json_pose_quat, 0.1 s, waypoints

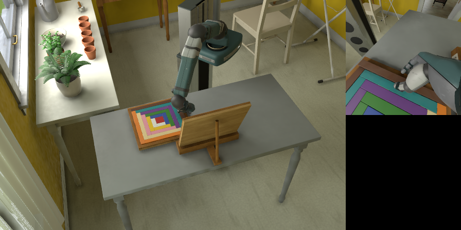R 118 -443 814, -56 6 -83, 55 77 -32, 20, tips 15 22 125, 15 71 125, 7 43 73. Base. Camera 974 -1524 2216, -45 53 -72, 79 61 -5
{"arm": {"position": [0.118, -0.443, 0.814], "rotation": [0.283, -0.332, -0.897, 0.073], "gripper": 0.020, "thumb": [0.015, 0.022, 0.125], "index": [0.015, 0.071, 0.125], "middle": [0.007, 0.043, 0.073]}, "base": [0.000, 0.000, 0.000]}

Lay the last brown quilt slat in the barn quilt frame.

{"arm": {"position": [0.119, -0.444, 0.830], "rotation": [0.281, -0.335, -0.897, 0.073], "thumb": [0.015, 0.023, 0.125], "index": [0.015, 0.070, 0.125], "middle": [0.007, 0.044, 0.074]}, "base": [0.001, 0.000, 0.000]}
